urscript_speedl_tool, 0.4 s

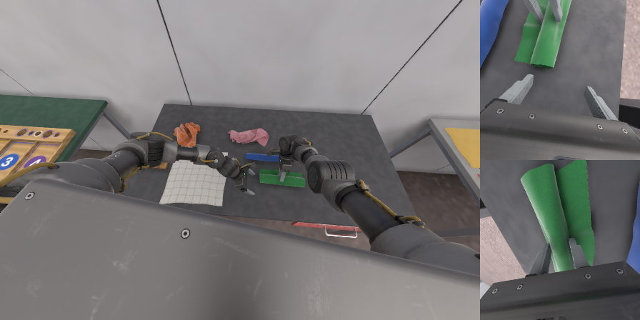R 222 794 354, -4 91 -42, 8 42 90, 36. L 63 779 310, 57 82 -4, -6 0 -100, 100. Base. Head 12 60. Camera 1622, 0 87 50, 100 0 0

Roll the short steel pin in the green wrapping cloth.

speedl(in_tool([0.000, 0.001, 0.001, -0.16, 0.01, 0.00]), a=5) # right
rq_move(165) # right
speedl(in_tool([0.000, 0.000, 0.000, 0.00, 0.00, 0.00]), a=5) # left
rq_move(24) # left
set_base([0.000, 0.000, 0.000])
set_head([0.00, 0.00])
